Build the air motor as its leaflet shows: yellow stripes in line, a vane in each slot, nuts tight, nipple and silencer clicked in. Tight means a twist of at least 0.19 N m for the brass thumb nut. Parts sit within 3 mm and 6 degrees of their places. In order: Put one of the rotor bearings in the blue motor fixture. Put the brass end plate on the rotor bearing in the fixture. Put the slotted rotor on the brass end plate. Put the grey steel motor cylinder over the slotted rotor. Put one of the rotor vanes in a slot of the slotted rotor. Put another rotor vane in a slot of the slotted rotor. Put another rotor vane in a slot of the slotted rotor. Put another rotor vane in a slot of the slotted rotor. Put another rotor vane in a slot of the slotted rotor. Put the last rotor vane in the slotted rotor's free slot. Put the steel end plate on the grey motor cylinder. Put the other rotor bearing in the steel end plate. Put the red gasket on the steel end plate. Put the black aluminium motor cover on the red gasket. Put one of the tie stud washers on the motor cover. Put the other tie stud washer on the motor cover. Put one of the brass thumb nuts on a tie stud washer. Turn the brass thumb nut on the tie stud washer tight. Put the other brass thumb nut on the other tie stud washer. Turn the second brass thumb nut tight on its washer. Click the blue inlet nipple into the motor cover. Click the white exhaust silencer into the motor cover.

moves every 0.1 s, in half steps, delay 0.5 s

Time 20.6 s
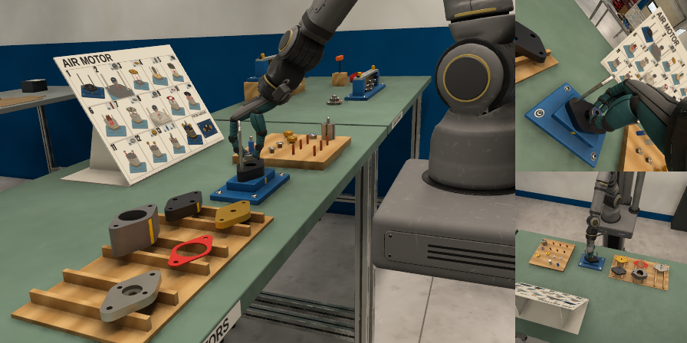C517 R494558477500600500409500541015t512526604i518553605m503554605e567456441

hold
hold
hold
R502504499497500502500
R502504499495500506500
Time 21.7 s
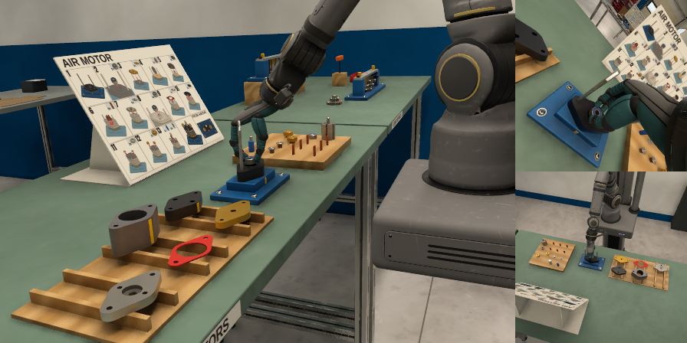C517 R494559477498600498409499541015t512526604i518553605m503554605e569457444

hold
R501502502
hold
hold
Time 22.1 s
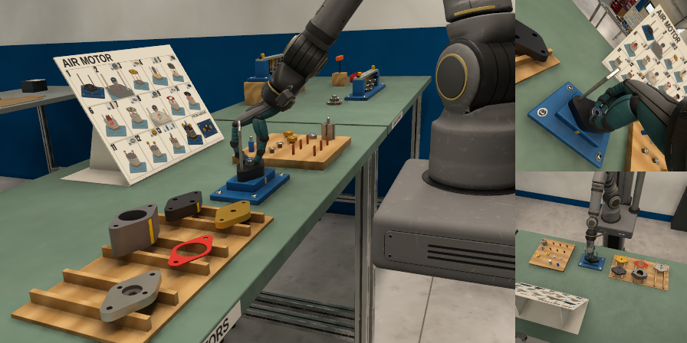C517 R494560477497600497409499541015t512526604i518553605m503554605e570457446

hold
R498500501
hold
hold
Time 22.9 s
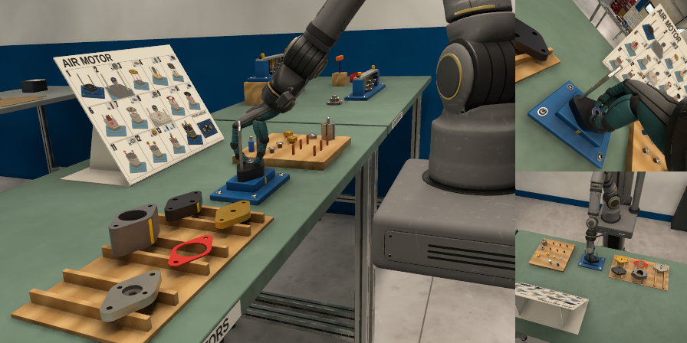C517 R494560477497600497409499541015t512526604i518553605m503554605e571458448

Rt500499500i500501500m500501500
Rt500498500i500502500m500502500
Rt500497500i500502500m500503500
Rt500496500i500503500m500503500
Rt500495500i500503500m500503500
Rt500495500
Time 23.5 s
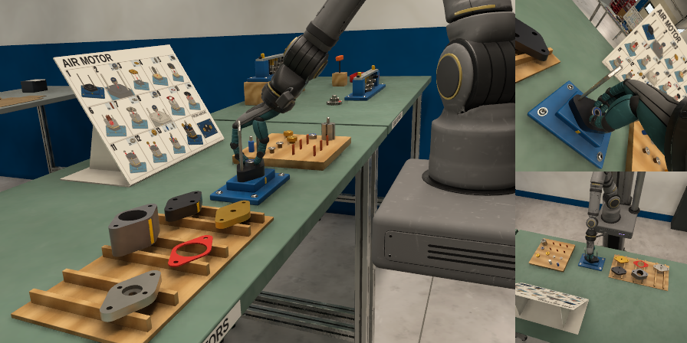C517 R494560477497600497409498541016t512525604i518554605m503554605e571458449

Rt500495501m500502500
hold
hold
Rm500499500
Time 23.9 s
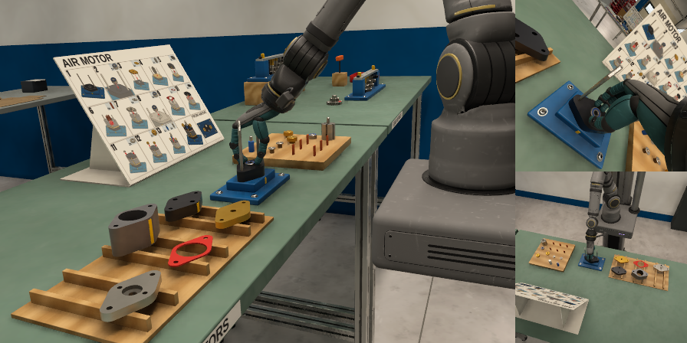C517 R494560477497600497409498541021t512523604i518557605m503557605e571458449

Rt500497500
hold
hold
R501494502t500498500e484494469
R498478501e484490445
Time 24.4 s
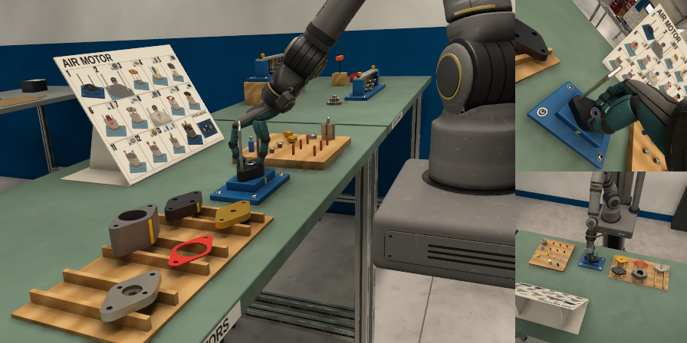C517 R494560477497600497409498541026t512520604i518559605m503559605e571458448

R498464501
R496456501t500500501i500501500m500501500
R500454500
R498428501t500501500
R498396501
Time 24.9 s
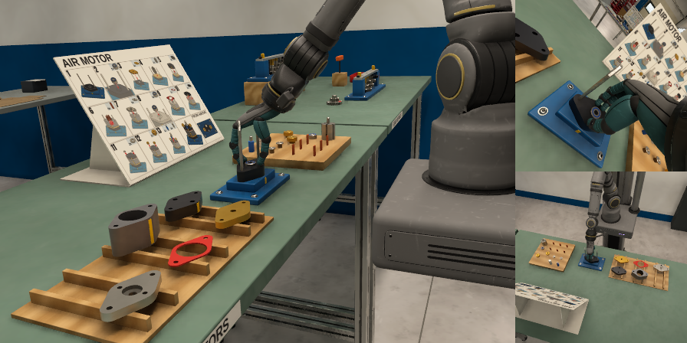C517 R495560477498600497409499541027t512519604i518559605m503558605e569457445

R501368502m501501500
R504358502
R504370502
R502392503
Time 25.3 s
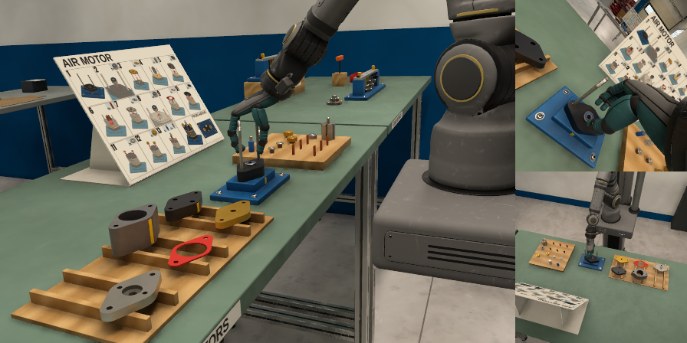C517 R494550477496600497409498541028t512519605i518560605m503559605e571456437

R501428502
R500462503
hold
hold
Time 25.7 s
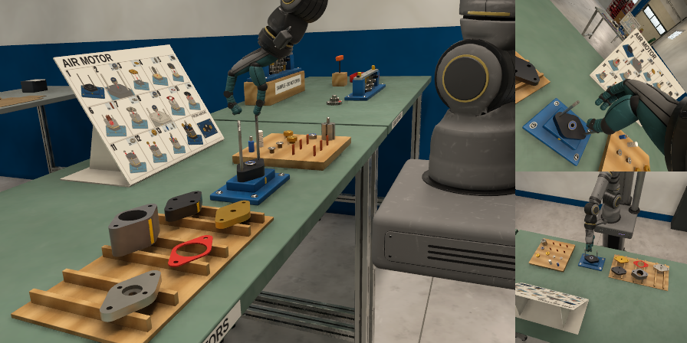C517 R494531477496600497409498541028t512519604i518560605m504560605e579454428

hold
hold
hold
hold
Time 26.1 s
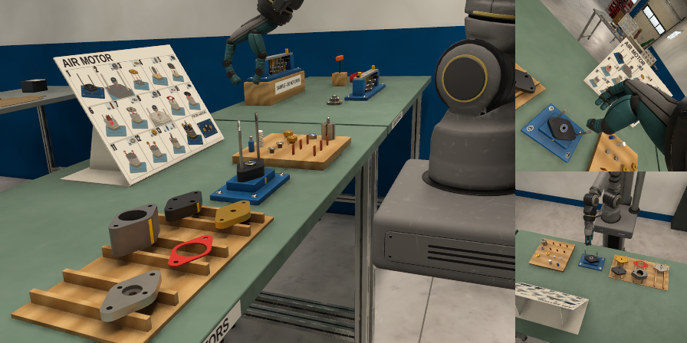C517 R494522477497600497409498541028t512519604i518560605m504560605e581455425

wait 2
R498502501
R497502492499500498500
R491504474498500497500
R487506452495498494500e507498502
R483506430496498491500e511498504
R481508412496498488500e515500506
R481508397497498490500e518500507
R482506389500498490500e519502508
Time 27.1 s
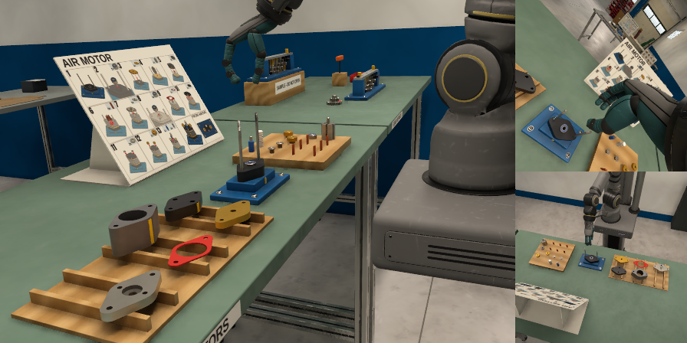C517 R494522475498600496409500541028t512519604i518560605m504560605e581455425

R482502386502500493500e518500511
R486498388505502496500e516502515
R488496394506502501500e516500518
R490492403505502506500e513500518
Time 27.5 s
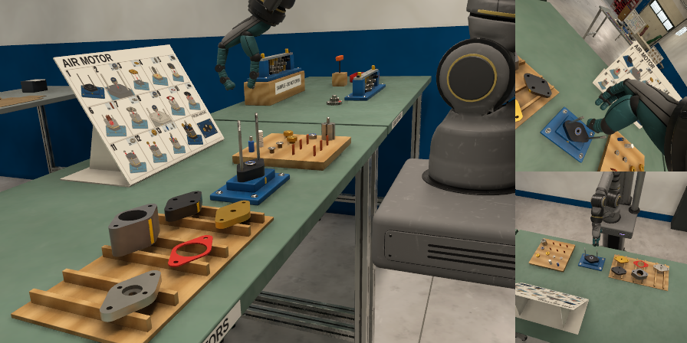C517 R491523462503600495409505540028t512519604i518560605m504560605e583454426

R491492414504502509500e510500517
R493490430504502509500e506502515
R494492449503500508500e504502512
R496494468e503500508
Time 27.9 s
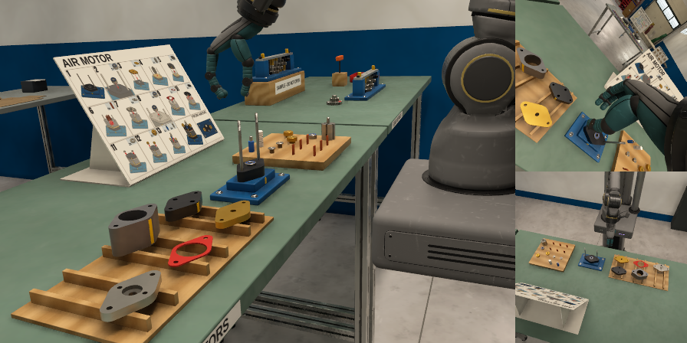C517 R489523444506600497409507540028t512519604i518560605m504560605e586455428

R496496485500500503500
hold
hold
hold
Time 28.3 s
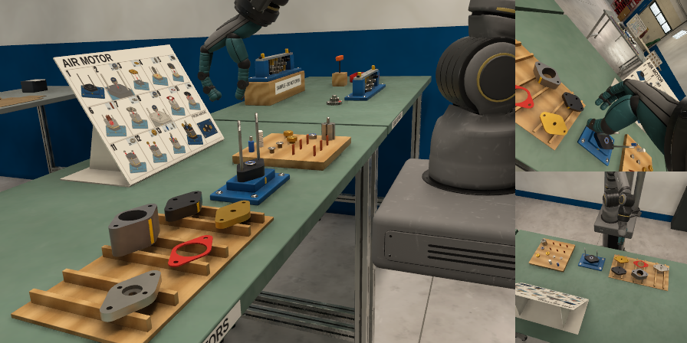C517 R488522432502600500409501541028t512519604i518560605m504560605e588455430

R501530502t500498500i500502500m500501500
R500562500t500493500i500507500m500507500
R498606501t500487500i500513500m500512500
R498638501t500483500i500516500m500516500
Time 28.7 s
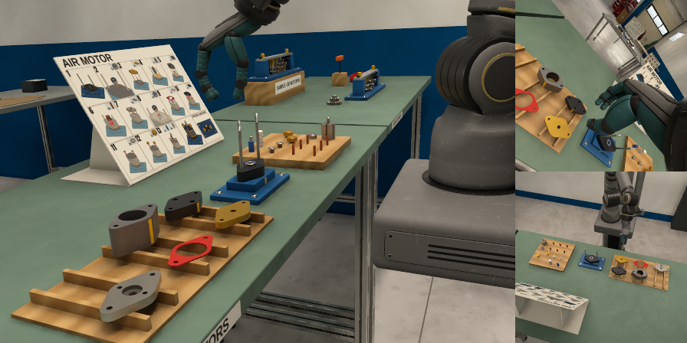C517 R487522430500600500409500541028t512519604i518560605m504560605e588455431

R498656501
R500656500
R502634499
R503604498
R503564498
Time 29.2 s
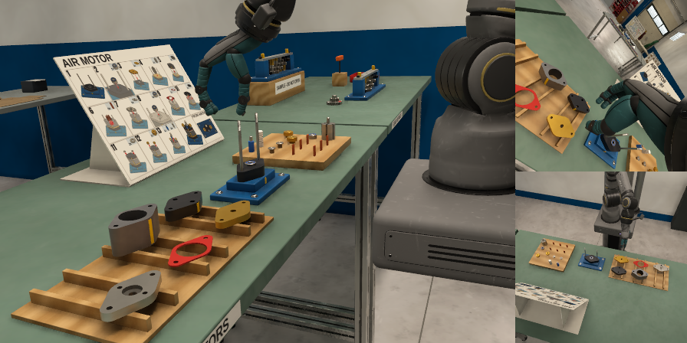C517 R487535430500600501409500542051t512508604i518572606m504571605e582454429

hold
hold
hold
hold
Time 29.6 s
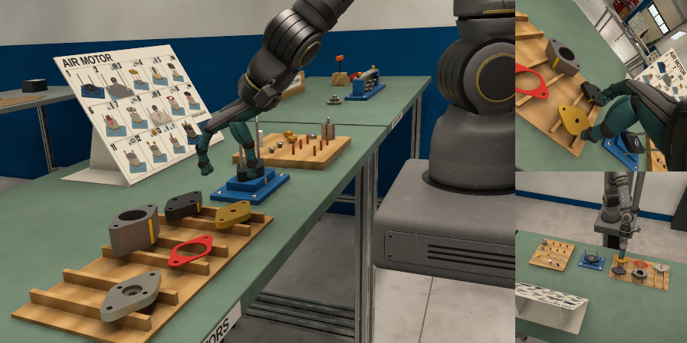C517 R487556430501600501409500542065t512500604i518578605m504578605e567456428

hold
hold
hold
hold
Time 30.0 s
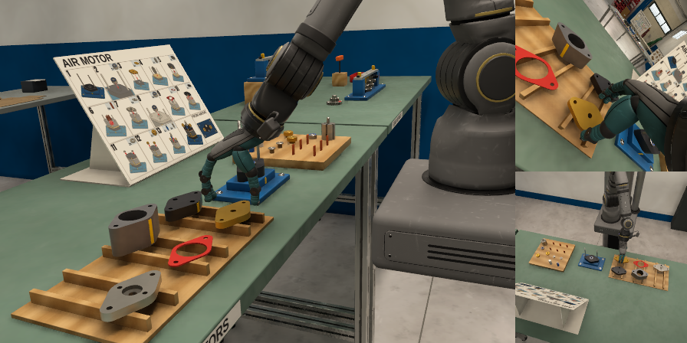C517 R487562429500600500409500541065t512500604i518578605m504578605e564456428

R500512503
R500524503498500501500
R501532502
R501532502
R500522500
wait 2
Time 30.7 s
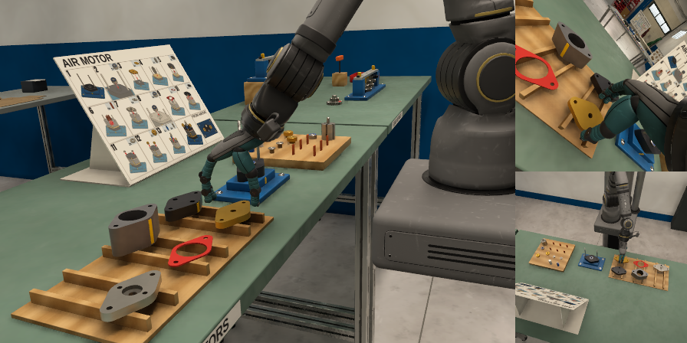C517 R487563429500600500409500541065t512500604i518578605m504578605e563457428

hold
R500500503
hold
hold
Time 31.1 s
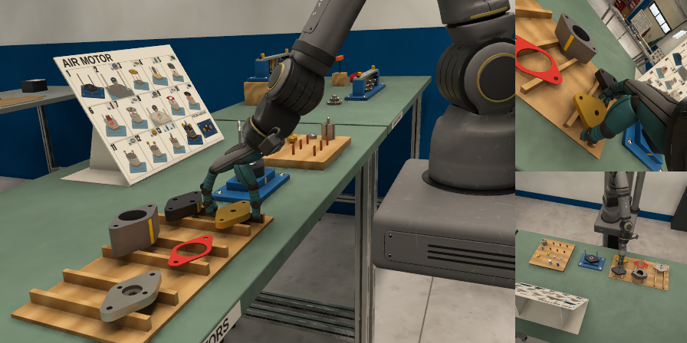C517 R487568429500600499409500541065t512500604i518578605m504578605e559458428

Rt501507500i500495500m500494500
Rt501513500i500489500m500489500
Rt500513500i500488500m500488500
Rt500502500i499500500m500499500
Rt500506500i499499500m500501500
Rt501514499i499493500m500498500
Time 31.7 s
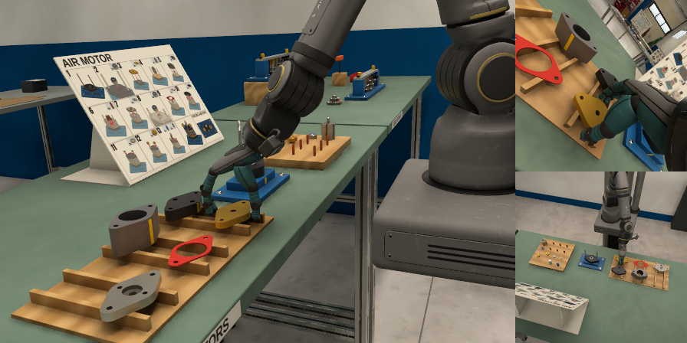C517 R487568429500600499409500541063t512501604i518577605m504577605e559458428

Rt501521497i500488499m500494499
Ri500488499
Rt501521497i500485498m500491499
hold
hold
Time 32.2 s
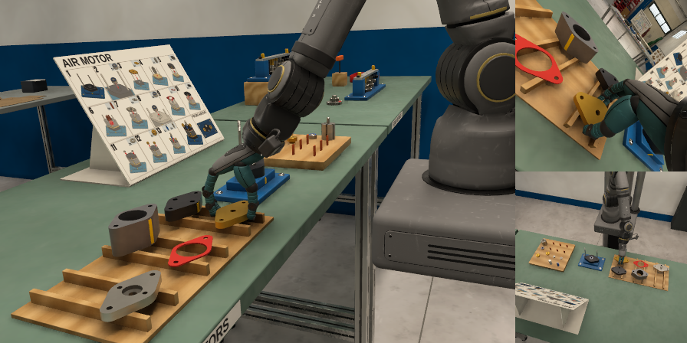C517 R487568429500600499409500541048t513510604i517570606m504571605e559458428

Rt501521496i499486498
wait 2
R501470504
R501436512
R505394534501500502500
R508366557
R512352579
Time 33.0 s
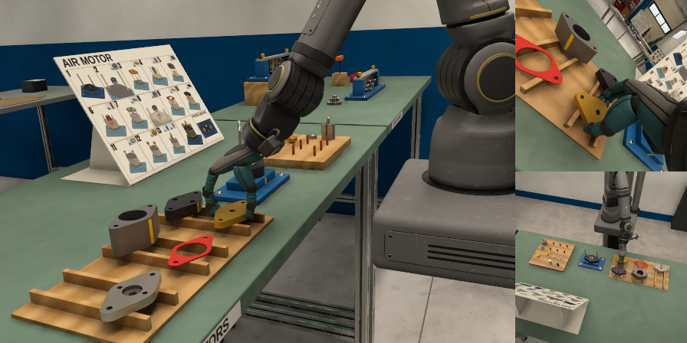C517 R487568429500600499409500541046t513511605i518569605m503569605e559458428

R514356592
R517384617499498498500
R521418642
R523454660
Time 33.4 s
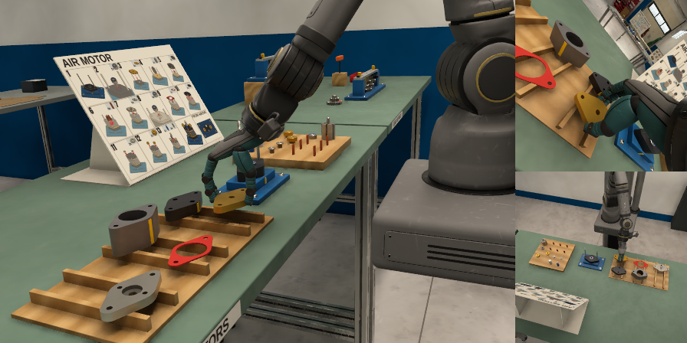C517 R488557432500600500409500542046t513511605i518569605m503569606e571455429

R523480665
R520506637
R514522599
R509522558
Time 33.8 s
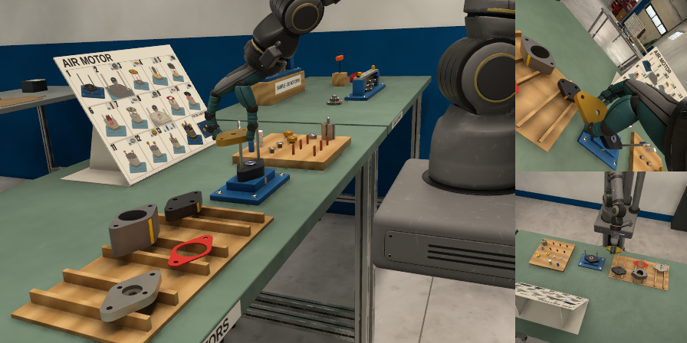C517 R490535451500600500409500542046t513511605i518569605m503569606e585454431

hold
hold
hold
hold
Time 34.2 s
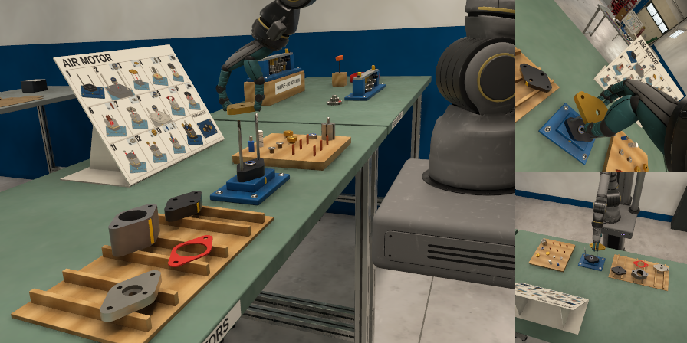C517 R493533472500600499409500541046t513511605i518569605m503569606e583454435

hold
hold
hold
hold
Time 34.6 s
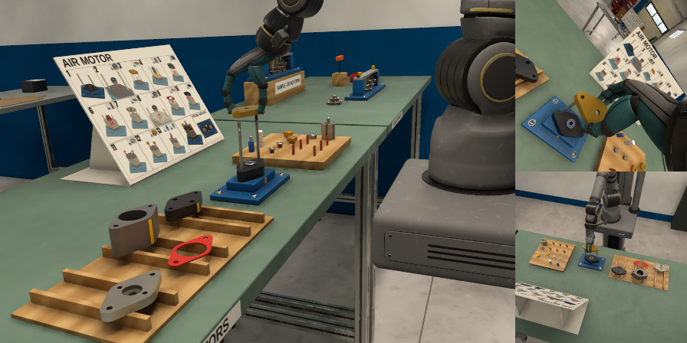C517 R494536477500600500409500541046t513511605i518569605m503569606e581454435

R500500500502500499500
R500500500503498498500
R500502500
R500502500503500498500
R500504500t502521496i498486498m501491498
R500504500
R500506500
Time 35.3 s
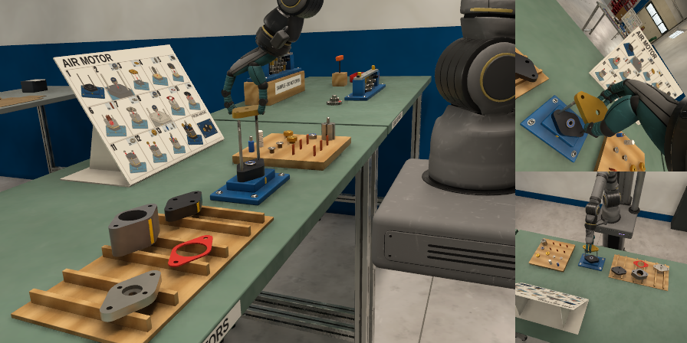C517 R494536477500600501409500541046t513511605i518569605m503569606e581454435

R500508500
hold
hold
R500502503
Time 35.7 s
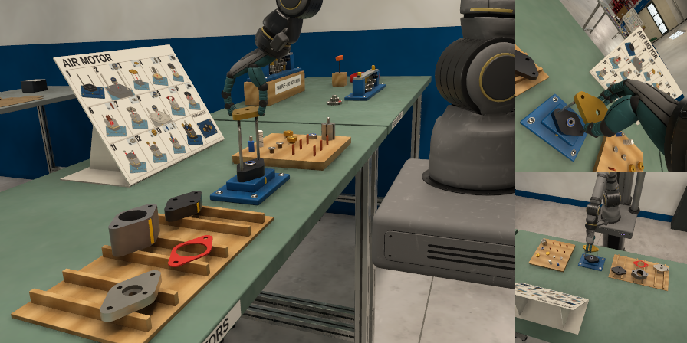C517 R494537477501600502409500541046t513511605i518569605m503569606e580454435

R500500503
hold
hold
hold
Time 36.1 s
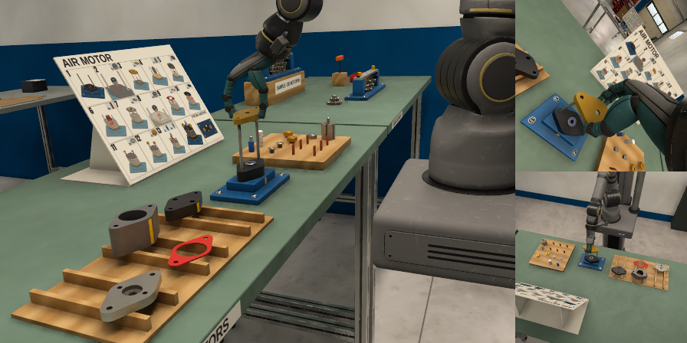C517 R494538477501600502409500541046t513510605i517569605m503569605e580454435

hold
Rt500521496m501492498
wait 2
R498496501
R501494502498500501500
R501490504489498506500
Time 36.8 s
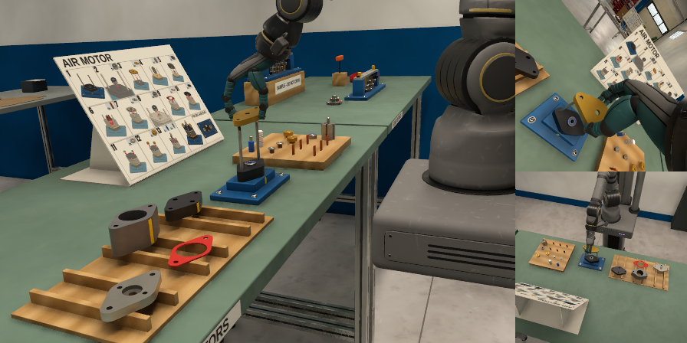C517 R494538477501600502409500541046t513510605i517569605m503569605e579454435

R502488506482496509500e512502516
R501490504482496509500e509502516
hold
R500500503495498504500
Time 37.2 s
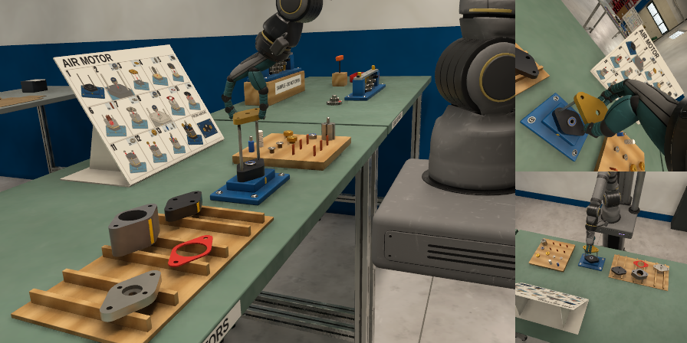C517 R494538477501600502409500541046t513510605i517569605m503569605e579454435

R498502501
R500506503
R501508502
hold
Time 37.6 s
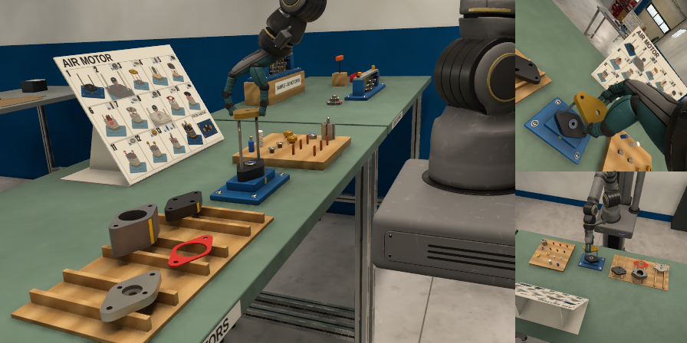C517 R494536477497600494408500539046t513510604i517569605m503569605e581455437

R500504500
hold
R498500501
hold
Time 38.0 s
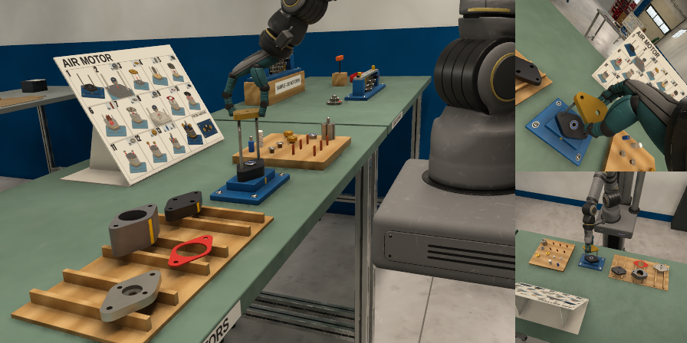C517 R494538477496600493408499539046t513510604i517569605m503569605e580455437

hold
hold
hold
hold
